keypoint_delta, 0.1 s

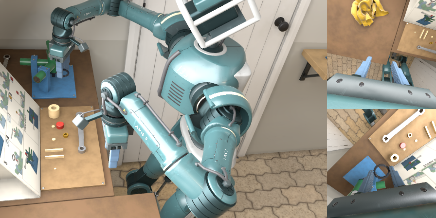R -228 873 1176, 0 100 0, -21 0 -98, 44. L -14 747 684, 0 100 0, -24 0 97, 56. Base. Camera 1040, 10 64 76, 99 -16 0

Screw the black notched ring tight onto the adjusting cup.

R475487556489500491511500508 L500500500 B500500500
